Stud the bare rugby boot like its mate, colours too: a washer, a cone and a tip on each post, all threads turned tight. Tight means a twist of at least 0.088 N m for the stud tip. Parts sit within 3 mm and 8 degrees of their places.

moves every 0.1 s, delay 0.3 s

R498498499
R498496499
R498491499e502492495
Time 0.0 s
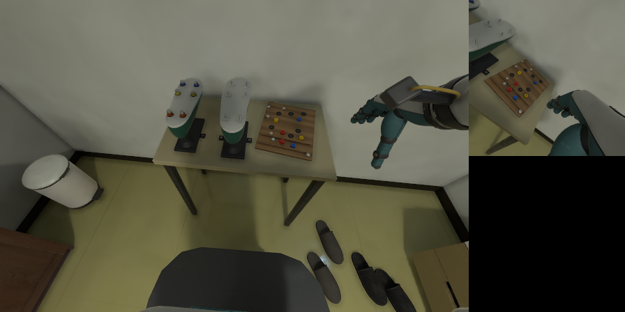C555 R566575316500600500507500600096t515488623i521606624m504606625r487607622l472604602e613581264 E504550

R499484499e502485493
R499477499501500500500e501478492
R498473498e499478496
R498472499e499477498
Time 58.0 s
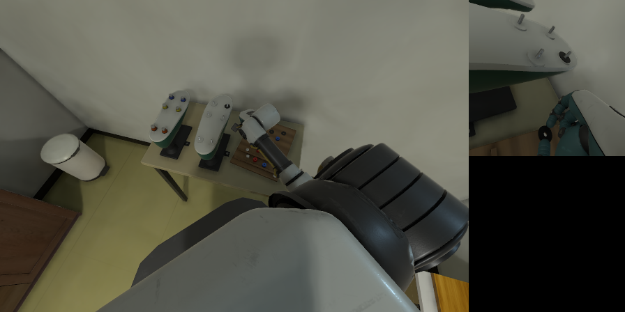C562 R508662378500600500459500591009t517530606i518564609m506544564r490541558l478541552e555627284 E467561

R471456503500495500500
R465467504499495500500
R465482504500496500500
R470497504500497500500
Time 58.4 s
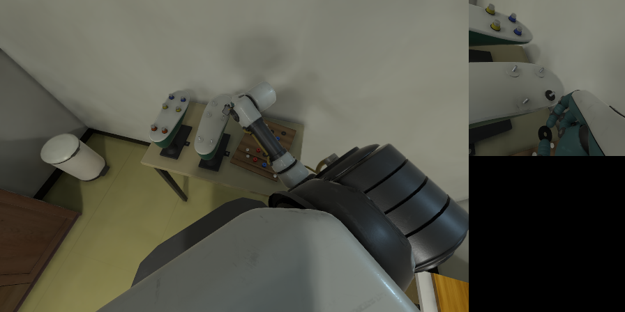C562 R500646379500600500454499589009t517530606i518564609m506544564r490541558l478541552e546626292 E467561

R481505502500498500500
R492504500
hold
R500499499
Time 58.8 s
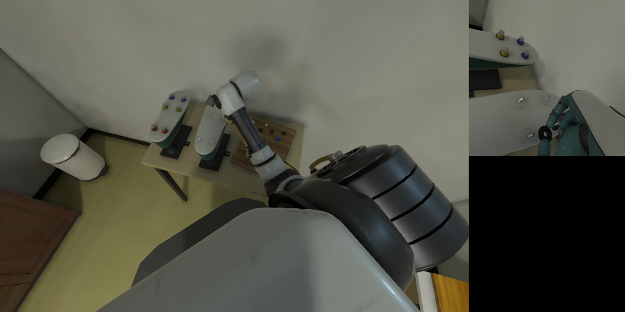C562 R489643380500600500450500587009t517530606i518564609m506544564r490541558l478541552e532626294 E467561

Rt501502499i501494497r500501499
R499499499
R500504498
R500509498
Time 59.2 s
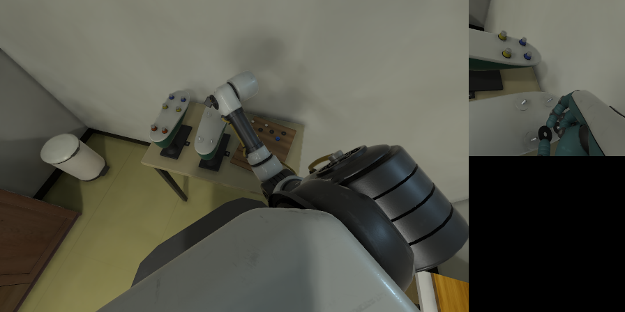C562 R488643381500600500450500587009t518530606i518564608m506544564r490542558l478541552e531626294 E467561

R500511498
R500509499
R500507499
R499504499
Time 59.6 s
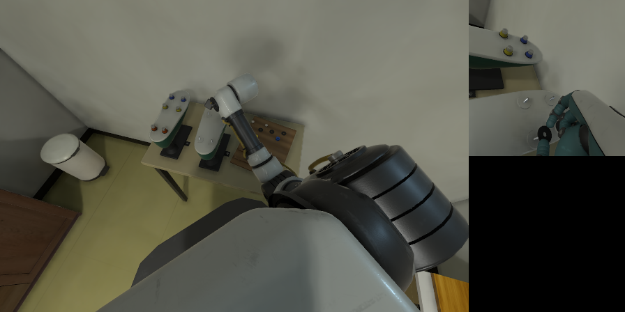C562 R488647380500600500450500587009t519529607i518563608m506544564r490542557l478541552e532627293 E467561

R499502499
R499502499
R500504499
R500505499
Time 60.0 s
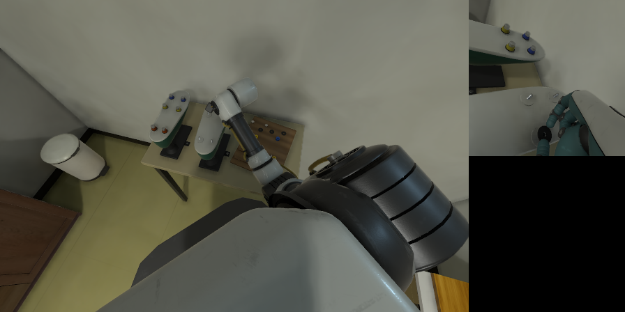C562 R488649380500600500450500587009t519529607i518563608m506544564r490542557l478541552e532627292 E467561

R500506499
R499506499
Rt499502498
hold
